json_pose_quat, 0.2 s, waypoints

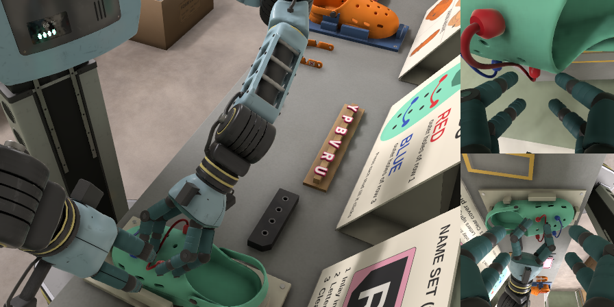R 521 -186 240, -15 38 -91, -93 -37 0, 70, tips 19 -43 131, 19 43 131, -19 43 131, -19 -42 131. L 491 -105 124, 0 -76 -65, 100 4 -5, 40, tips 18 27 131, 19 -29 131, -19 -22 131, -19 22 131. Base. Camera 853 -296 718, -53 48 -69, 67 74 0
{"right": {"position": [0.521, -0.186, 0.240], "rotation": [0.118, -0.810, 0.548, 0.173], "gripper": 0.070, "thumb": [0.019, -0.043, 0.131], "index": [0.019, 0.043, 0.131], "middle": [-0.019, 0.043, 0.131], "ring": [-0.019, -0.042, 0.131]}, "left": {"position": [0.491, -0.105, 0.124], "rotation": [0.284, 0.624, 0.662, -0.304], "gripper": 0.040, "thumb": [0.018, 0.027, 0.131], "index": [0.019, -0.029, 0.131], "middle": [-0.019, -0.022, 0.131], "ring": [-0.019, 0.022, 0.131]}, "base": [0.000, 0.000, 0.000]}

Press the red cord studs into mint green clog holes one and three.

{"right": {"ring": [-0.019, -0.043, 0.131]}, "left": {"position": [0.486, -0.082, 0.170], "rotation": [0.279, 0.618, 0.674, -0.292], "gripper": 0.078, "thumb": [0.019, 0.047, 0.131], "index": [0.019, -0.043, 0.131], "middle": [-0.019, -0.043, 0.131], "ring": [-0.019, 0.043, 0.131]}, "base": [0.000, 0.000, -0.001]}
